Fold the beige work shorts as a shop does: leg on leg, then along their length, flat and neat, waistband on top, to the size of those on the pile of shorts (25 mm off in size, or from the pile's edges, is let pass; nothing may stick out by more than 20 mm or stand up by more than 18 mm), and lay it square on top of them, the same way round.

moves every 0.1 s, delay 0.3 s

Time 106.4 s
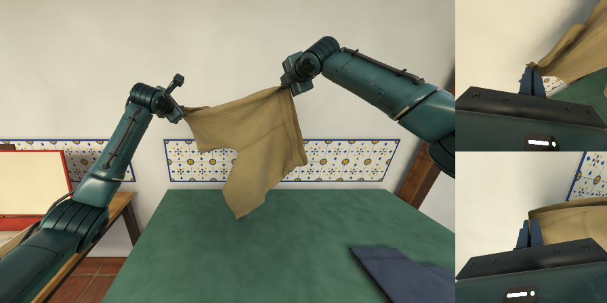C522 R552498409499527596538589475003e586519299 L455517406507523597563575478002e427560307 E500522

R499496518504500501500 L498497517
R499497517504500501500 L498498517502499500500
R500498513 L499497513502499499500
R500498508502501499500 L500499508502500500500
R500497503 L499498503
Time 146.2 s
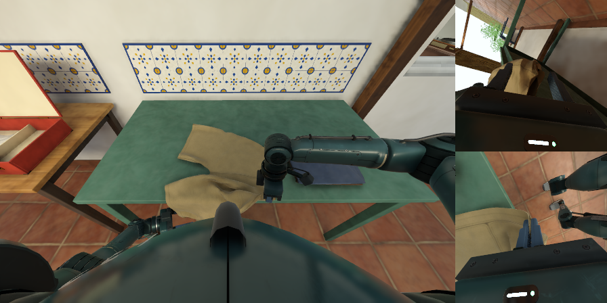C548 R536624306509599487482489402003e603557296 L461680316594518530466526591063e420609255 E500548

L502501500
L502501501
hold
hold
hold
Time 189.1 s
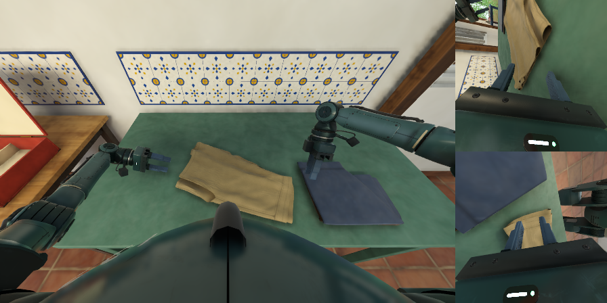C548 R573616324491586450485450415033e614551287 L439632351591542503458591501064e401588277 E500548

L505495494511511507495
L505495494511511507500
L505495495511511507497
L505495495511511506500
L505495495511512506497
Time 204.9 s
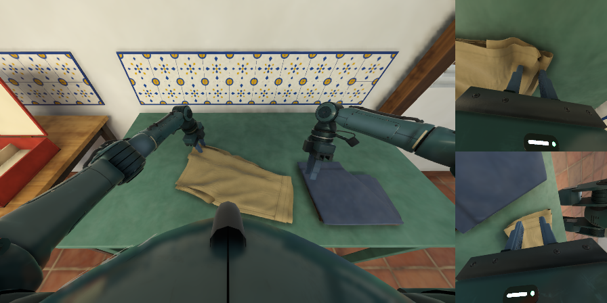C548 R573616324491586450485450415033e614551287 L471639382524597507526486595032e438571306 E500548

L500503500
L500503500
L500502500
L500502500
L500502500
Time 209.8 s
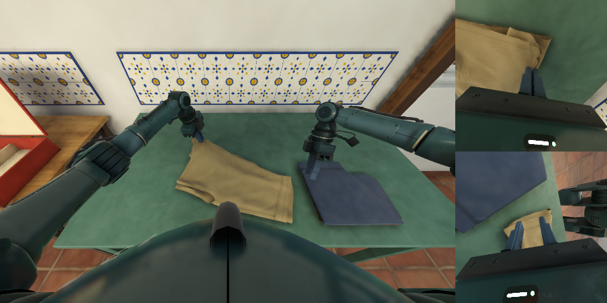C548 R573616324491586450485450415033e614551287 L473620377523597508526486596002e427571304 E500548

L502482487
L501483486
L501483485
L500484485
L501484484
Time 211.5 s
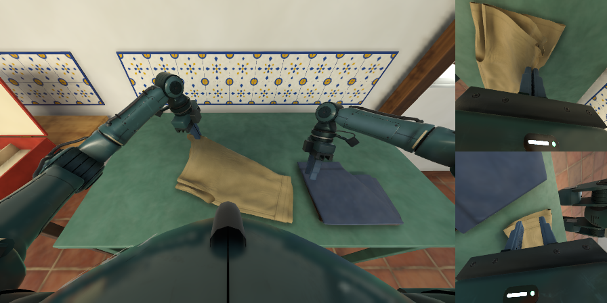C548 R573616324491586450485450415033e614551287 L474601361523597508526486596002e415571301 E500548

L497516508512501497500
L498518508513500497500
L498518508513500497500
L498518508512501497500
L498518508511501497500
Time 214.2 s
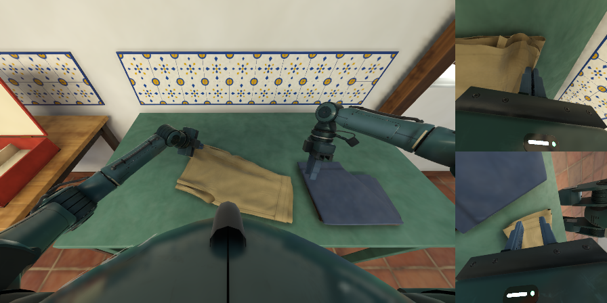C548 R573616324491586450485450415033e614551287 L472630377536578552522439576002e410588285 E500548

L500509506502500500500
L500507505502500500500
L499504503
L499502502
hold
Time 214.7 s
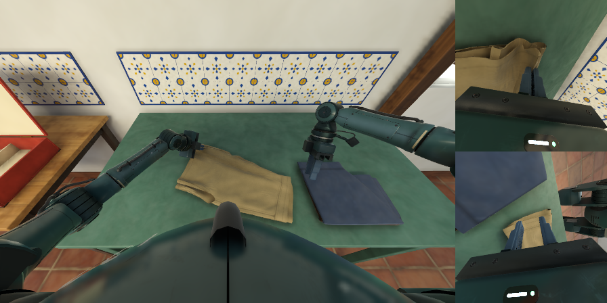C548 R573616324491586450485450415033e614551287 L471636380536576555521436574002e412589285 E500548

hold
hold
L501499501
L501499503
L502499506
L502499509
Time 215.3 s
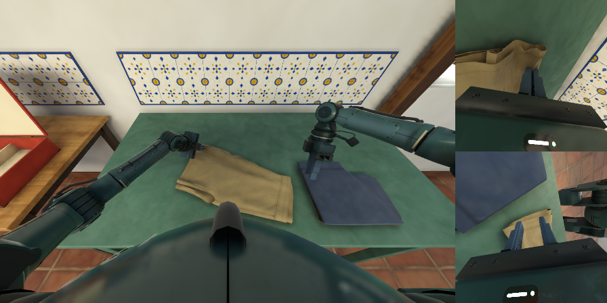C548 R573616324491586450485450415033e614551288 L471636381536575555520436574002e413589286 E500548

L503499510
L502499509
L501499506
L501499504
hold
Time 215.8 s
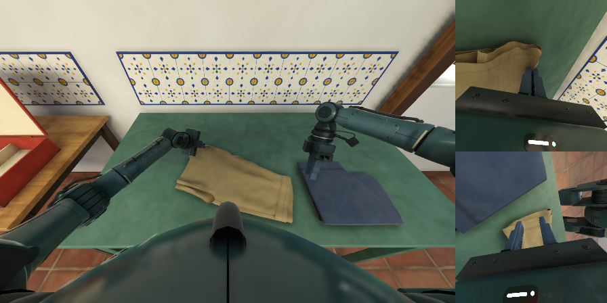C548 R573616324491586450485450415033e614551287 L472636385536575555520436574002e416588289 E500548

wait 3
L499501500
L499501499
L499502497
L499502496
L499503497
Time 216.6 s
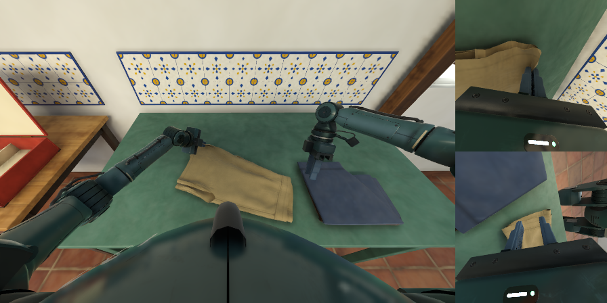C548 R573616324491586450485450415033e614551287 L473636386536575555520436574002e416588289 E500548

L499502498
hold
hold
hold
L500500500500500500514
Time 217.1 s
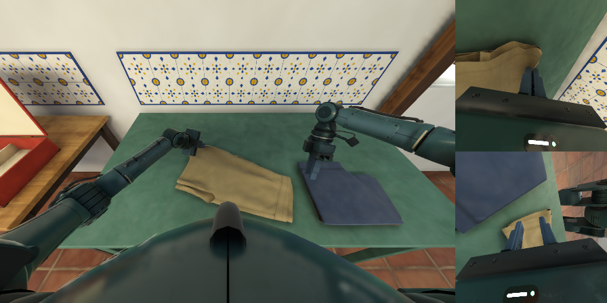C548 R573616324491586450485450415033e614551287 L472637385536575555520436574002e415588288 E500548

hold
hold
hold
hold
hold
hold
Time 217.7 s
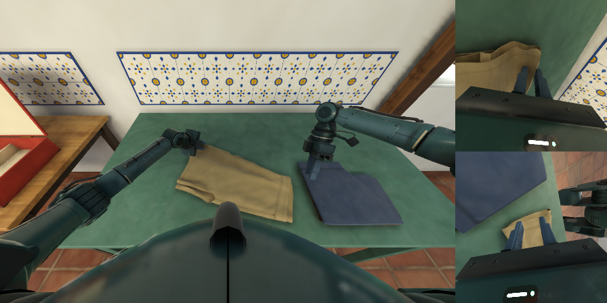C548 R573616324491586450485450415033e614551287 L472637385536575555520436574016e415588288 E500548

hold
L500495499
L499490498499500500504
L498483496498500500500
L496479494497500501504
L494478491496500501500
L493480489495500501504
L490483485493500502500
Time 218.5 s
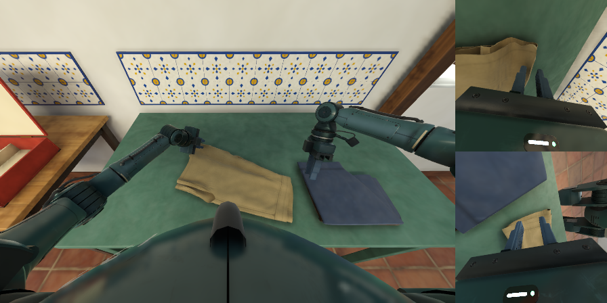C548 R573616324491586450485450415033e614551287 L471629382536577553521438576024e413586288 E500548

L489485482492500502503
L487486480492500502500
L487487480491500502503
L487487480491500502500
L487487480491500502504
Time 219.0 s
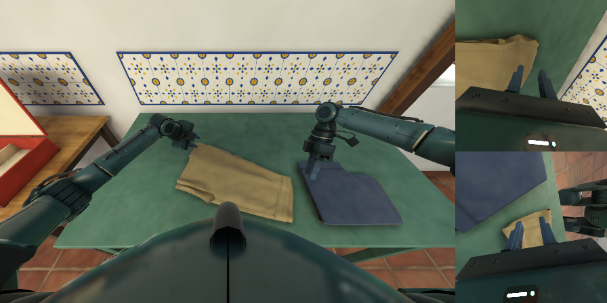C548 R573616324491586450485450415033e614551287 L466621374533584544523448582031e406582287 E500548

L486487480492500502500
L488488481492500502500
L491490485493500502500
L494494491
L497497496498500500500
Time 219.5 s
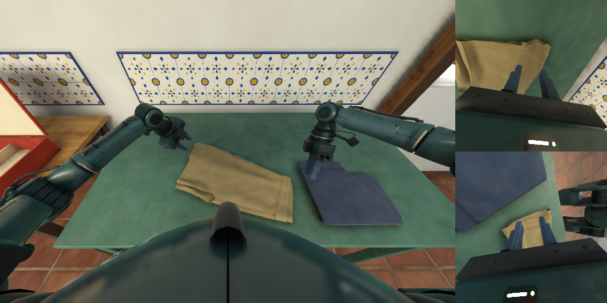C548 R574616324491586450485450415033e614551288 L458614363529591529525463590038e399578286 E500548

hold
hold
hold
B496499500
B484495500
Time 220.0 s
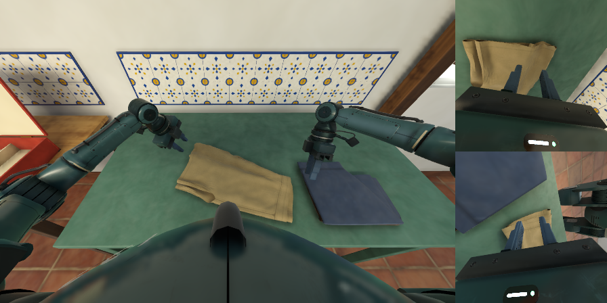C548 R573616324491586450485450415033e614551287 L457613361529592527525466591038e398577286 E500548

B469491500
B461488500
B464489499
B476492499
hold
hold
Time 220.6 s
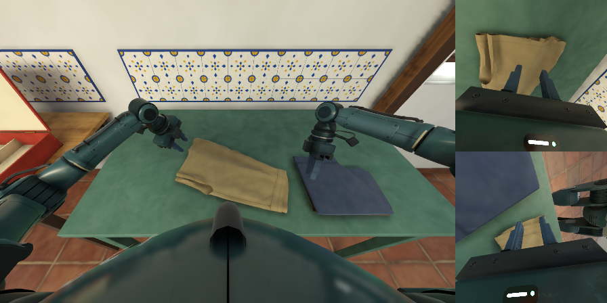C548 R573616324491586451485450415033e614551286 L457612361529592527525466591038e399577285 E500548

hold
hold
hold
hold
hold
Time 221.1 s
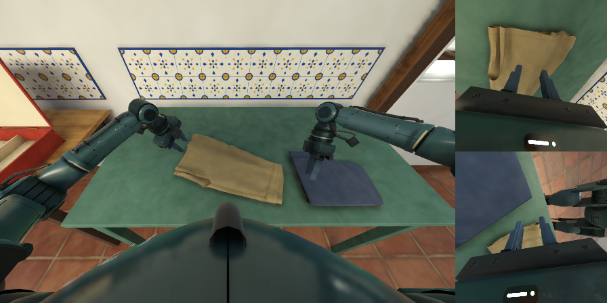C548 R573616324491586450485450415033e614551287 L457613361529592527525466591038e398577286 E500548

R500500501501503500500 L506500498
R501499502501506501500 L513500495499500500500
R502499504502511502500 L522500492497499500500
R503500506503514502503 L528500490497499500500
R503499507503515502500 L532500488497499500500
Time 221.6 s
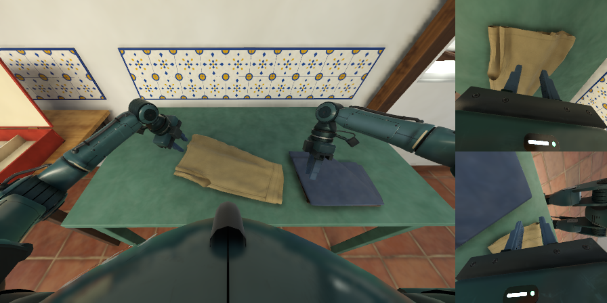C548 R574616325488587452481450415033e614551287 L460613360529592526525466591038e399577286 E500548

R503499507503516502500 L532500487497499500500
R503499507504516502500 L532500488497499500500
R503499506504516502500 L532501488496499500500
R503499506503516502500 L532500488496499500500
R503499507503515502500 L531501488497499500500
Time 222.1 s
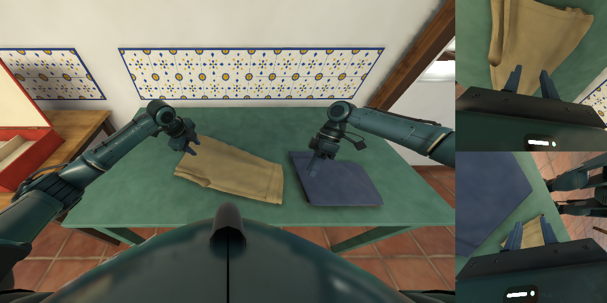C548 R575616328473589462460454421036e619551281 L475613354528594521523472593038e407580291 E500548

R502500507502515502500 L531501488497499500500
R502500506502516503503 L530501488497499500500
R502500506502515503500 L530502488497499500500
R502500506502515503500 L529503487497499500497
R500502505501515503500 L529504486497499500500
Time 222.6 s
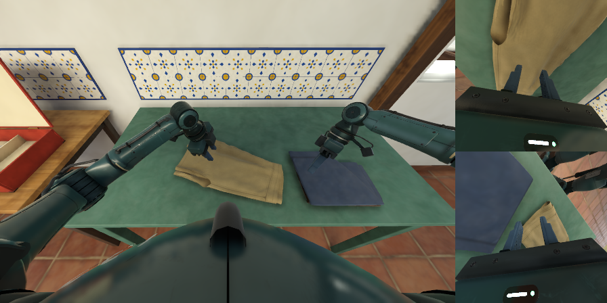C548 R576616331461589476440456433039e623551275 L492613348528595516521478595038e418582295 E500548

R500502505500515504500e505497492 L528504486497499500500
R499503504499514505500 L527505486
R499504504498514506500 L527507485498500500500
R497505503498514506500 L526508485498500500500
R496505502497514506503 L525508485498500500500
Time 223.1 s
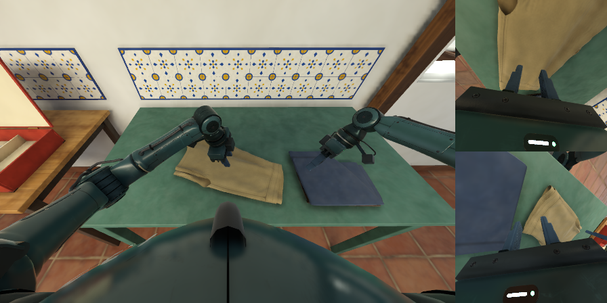C548 R576617334452587488428453449039e626550271 L505615341527595512520482596035e429584297 E500548

R495505501497514507500 L524509485498500500500
R495506501496514508500 L523510484498501500500
R495507501496513508500 L523510484498501500500
R495507501496513508500 L523510484498500500500
R495507501496513508500 L523511484
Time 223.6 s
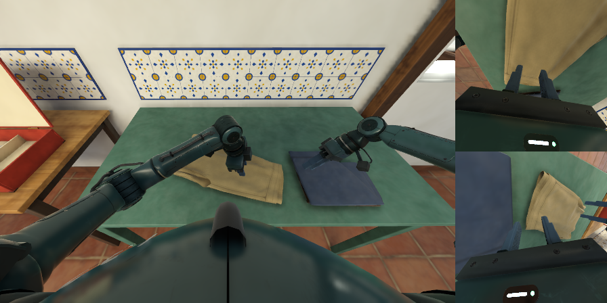C548 R574619335441580498424443471042e627552267 L519619333527596509520486597035e439587296 E500548

R495506501496513508500 L523511484499500501500
R495507502495513508500 L523511484498501501500
R494507501495513508503 L522511484
R494507501496513509500 L522511483
R494506501496512508500 L522510483499500500500
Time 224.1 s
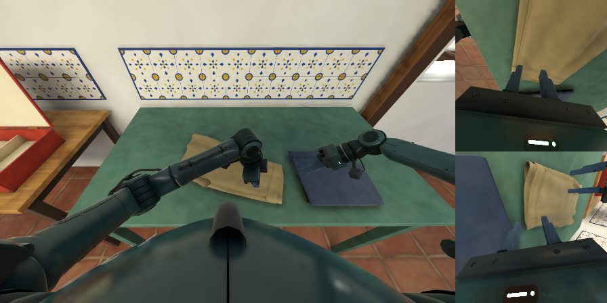C548 R571623336429570508429429496042e628555264 L532625324526597505521489597035e449589294 E500548

R496505501497509506500 L517508488
R497504501498506504500 L510505493499500500500
R499502500499503502500 L504502497
hold
hold
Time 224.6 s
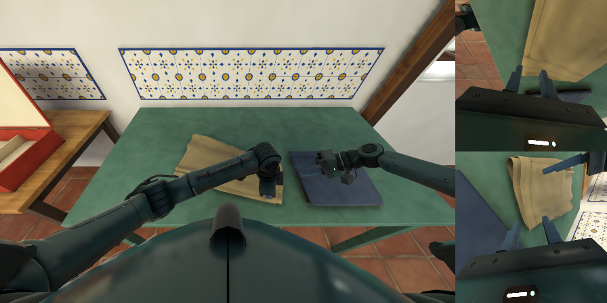C548 R568626336424562518439422513045e628558262 L541630317525597504521491597035e456590292 E500548

hold
L501503500
L503506499500501500503
L505510499
L507513499500500500504
L507514499
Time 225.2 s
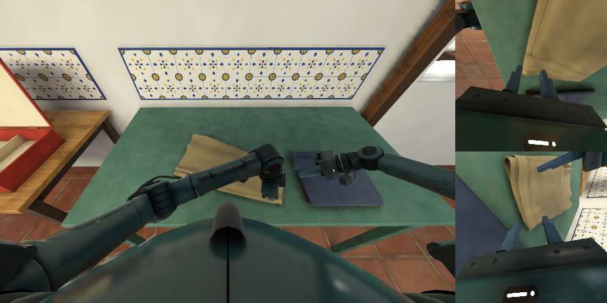C548 R568626336423562518440421514045e628558262 L542631316525597503521491597035e457591291 E500548

L507514499
L505510499
L504506499
L502503500
L500501500500501500500
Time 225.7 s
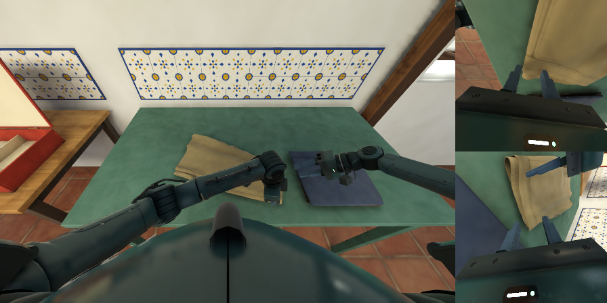C548 R568626336423562518440421514045e628558262 L546638316525597503521492597039e461591289 E500548

hold
L500500500
hold
hold
L499501500
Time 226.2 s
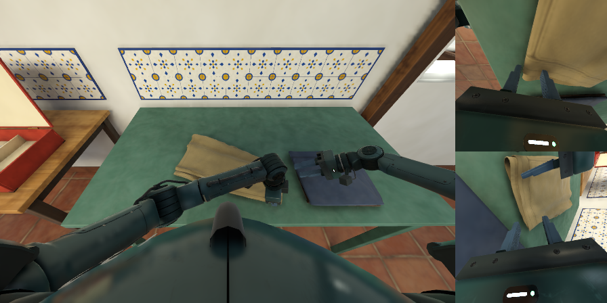C548 R568626336423562518440421514045e628558262 L546639316525597503522492597039e461591289 E500548

L499502500
L500503500
L500503500
L500502500
L500502500
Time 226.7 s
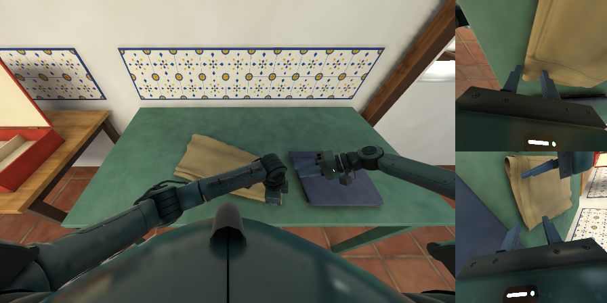C548 R568626336423562518440421514045e628558262 L546639316525597503522492597039e461592289 E500548

L500502500
L500503500
hold
L500502500
L500502500
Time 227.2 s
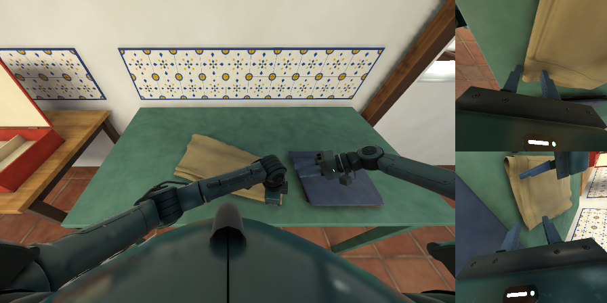C548 R568626336423562518440421514045e628558262 L546641316525597503522492597039e461592289 E500548

L500503500
L500503500
hold
L500502500
L500503500
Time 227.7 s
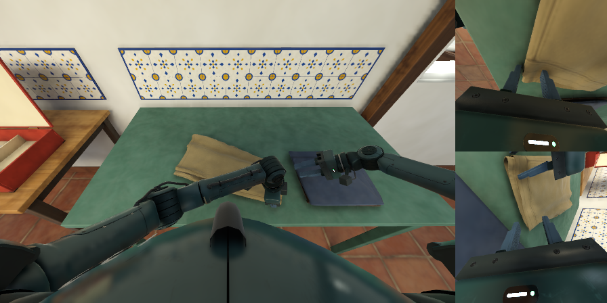C548 R568626336423562518440421514045e628558262 L546642316525597503522491597039e461592288 E500548

L500504500
L500500500
hold
hold
hold
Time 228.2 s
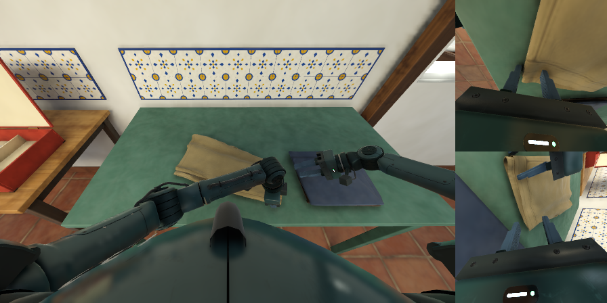C548 R568626336423562518440421514045e628558262 L546642316526597503522491597039e461592288 E500548

hold
hold
L500500500500500500495
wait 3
L500501500499500500493
hold
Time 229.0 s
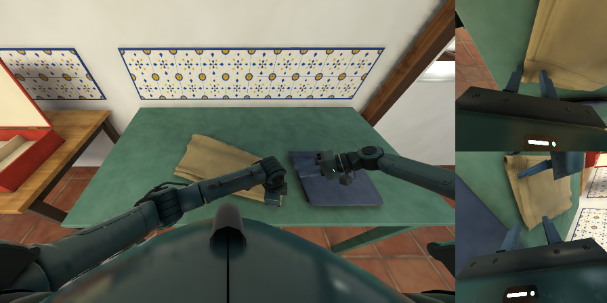C548 R568626336423562518440421514045e628558262 L546642316525597503522491597034e461592288 E500548

hold
hold
L500501500500500500496
hold
hold
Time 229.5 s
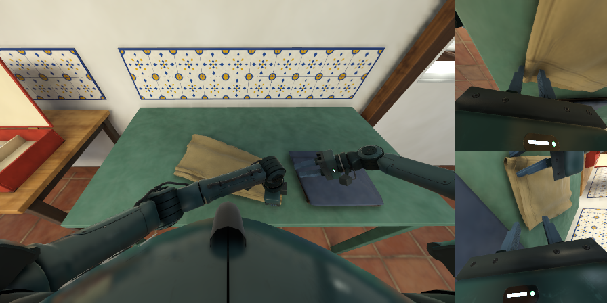C548 R568626336423562518440421514045e628558262 L546642316526597502522492597028e461592288 E500548

hold
L500501500500500500494
hold
hold
hold
L499501501500500500494
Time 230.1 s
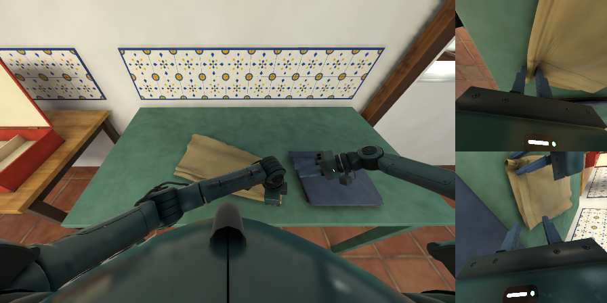C548 R568626336423562518440421514045e628558262 L546642316526597503522491597019e461592288 E500548

hold
hold
L500501500
L500501500500500500496
hold
hold
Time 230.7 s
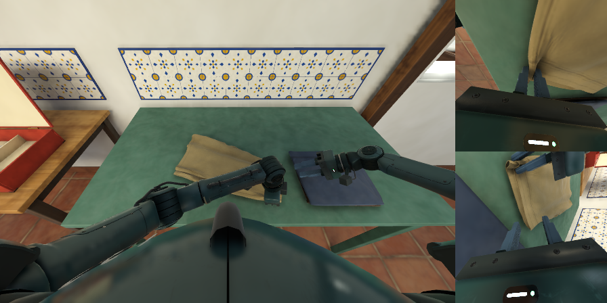C548 R568626336423562518440421514045e628558262 L546642316526597503522491597013e461592288 E500548

hold
L500501500499500500497
hold
hold
hold
hold
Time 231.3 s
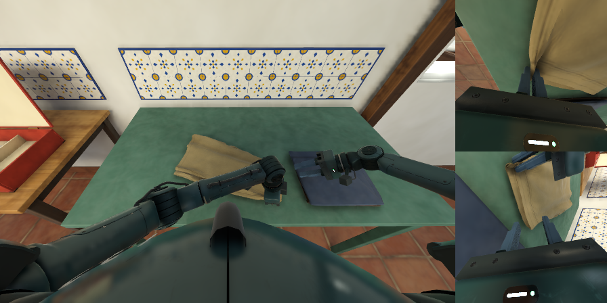C548 R568626336423562518440421514045e628558262 L546642316526597502522492597006e461592288 E500548

L500501500500500500490
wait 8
L499497501502499500500
L499492502504498500500
L499485503506497500500
L498479504507496500500
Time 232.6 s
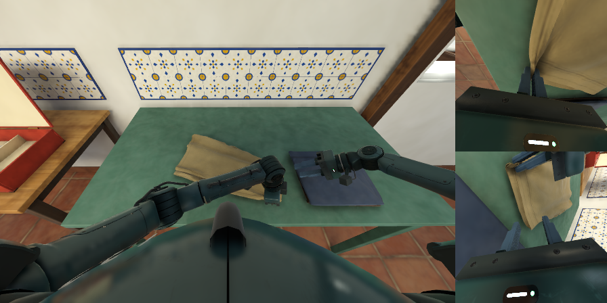C548 R568626336423562518440421514045e628558262 L546641316526597503522491597005e461592288 E500548

L497476505508495500500
L496476505508495501500
L496477505508496501500
L496478506507496500500
L495478507507496500500
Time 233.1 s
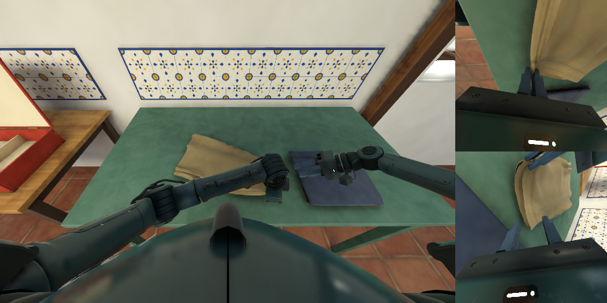C548 R568626336423562518440421514045e628558262 L545631318525595517515479597005e458591290 E500548

L495477507507496500500
L495477506507496500500
L494478506507496501500
L495483505505497501500
L497489504503498500500
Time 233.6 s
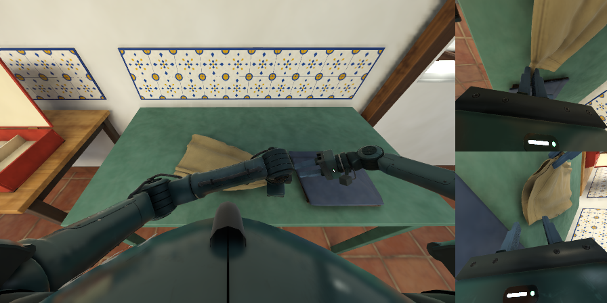C548 R568626336423562518440421514045e628558262 L541618322523592533507465593005e457589293 E500548

hold
hold
hold
hold
hold
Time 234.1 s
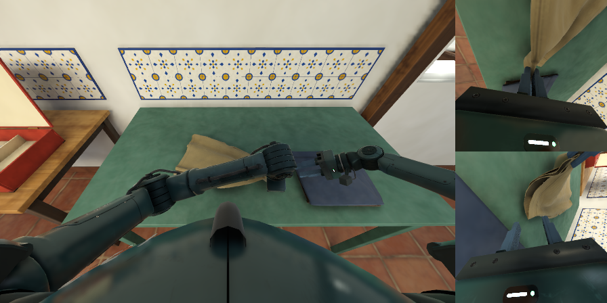C548 R568626336423562518440421514045e628558262 L540614323522590537505461592005e457587294 E500548

hold
L500499500
R499500500498501501500 L499497501500499500500
R498499499496503502503 L497495502500497500500
R497499499494505502500 L495492503500495500500
R497499498492506503505 L493489504501493500500
R496498498491507504500 L493488504501493499500
R496498498491507504500 L493488505500493499500
R496498498491507504500 L492488505500492500500
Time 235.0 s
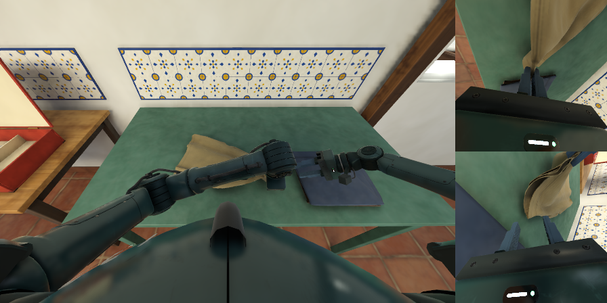C548 R567626336423561518443421523050e628557262 L539612324520590538500462592005e457586295 E500548

R496498498491507504504 L492488505500492500500
R496498498491508504500 L493488505500493499500
R496498499491508504503 L493487505500493499500
R496499498491507504500 L492487504500492500500
R496499498491507504500 L492488504500492500500
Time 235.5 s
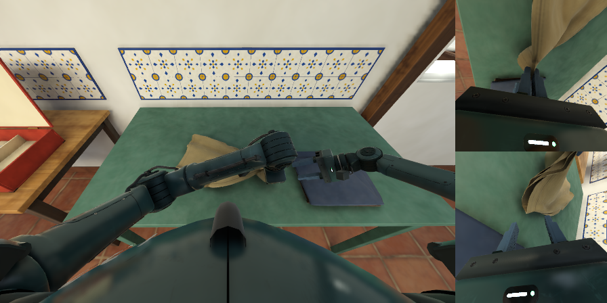C548 R565625335421559518453423543054e628557261 L535606327516590540487461591005e457585296 E500548

R496498498490507504500 L493488505500493499500
R496498498491507503503 L493488505501493499500
R497499499493505502500 L495491503501494500500
R498499499496503502500 L497494502500497500500
hold
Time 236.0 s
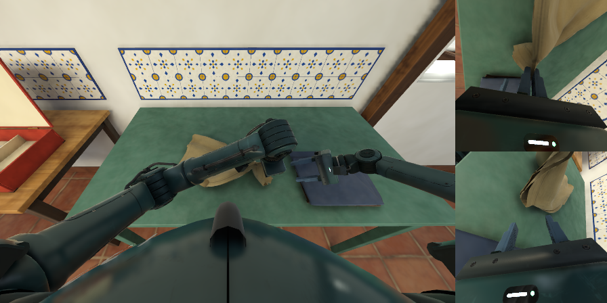C548 R563624334420556519466430563060e628557261 L530599329511590542474462588005e457583297 E500548

L499499500500499500500
hold
hold
L500500500
hold
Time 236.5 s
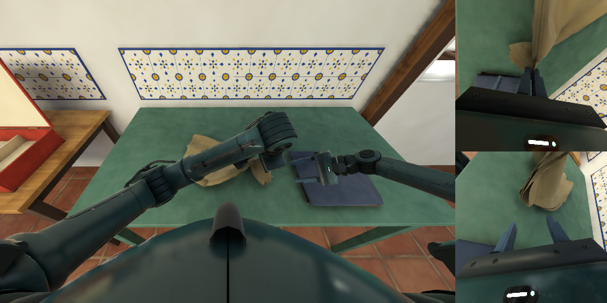C548 R562624333419556520469432566060e628557261 L530597330510590543471461588005e457583297 E500548

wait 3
Re500504497
Re499510495
Re498514493 L500499500
Re498515492
Re497515492
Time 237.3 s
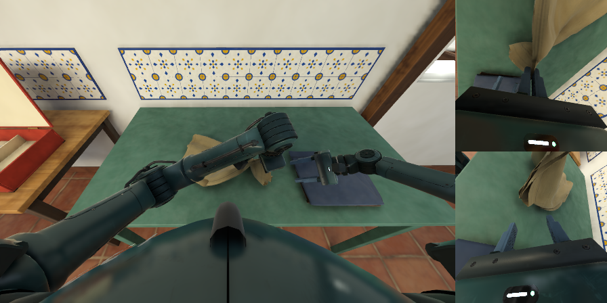C548 R562624333419556519469432566060e628558260 L530597330510590543471461588005e457583297 E500548

Re496517492
Re496516492
Re495518492
R500500500e494519491
Re492521491
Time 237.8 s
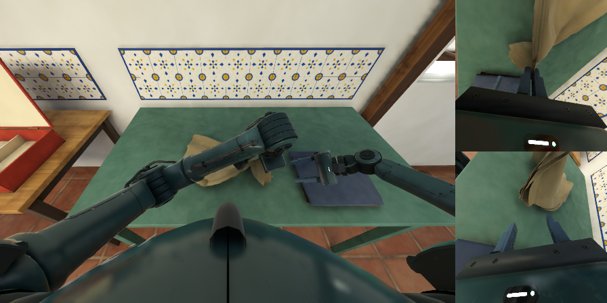C548 R562624333419556519469432566060e627567255 L530597330510590543471461588005e457583298 E500548

Re490522491
R500500500e488523492
Re486524492
R501500500e484526492
R501500500499501500500e482527493
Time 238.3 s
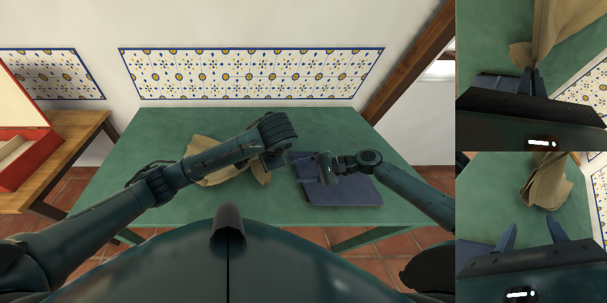C548 R562624333419556519469432566060e622578251 L530597330510590543471461588005e457583297 E500548

Re479527495
R499500499e476526496
R499501499e473526498
R500501499e479520500
Re490509500
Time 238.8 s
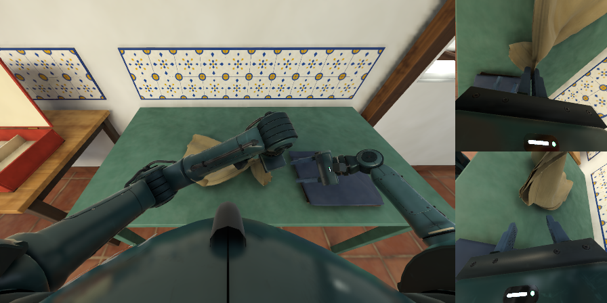C548 R562624334420556520469432567060e612592248 L530597330510590543471461588005e457583297 E500548

hold
hold
hold
hold
hold
hold
